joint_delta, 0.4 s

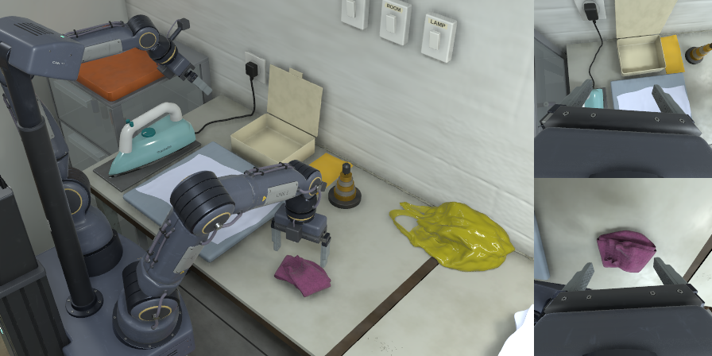R joints 23 13 23 105 -28 66 -13, 407 -286 843, -1 0 -100, 41 -91 0, 110. L joints -21 -1 -9 95 -25 56 10, 487 242 1035, 58 -5 -82, -8 -100 0, 110. Torso joints 346. Base. Camera -329 -1147 2008, 46 62 -64, 79 -62 -3

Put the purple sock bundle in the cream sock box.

R509499483522501467553500 B500500500
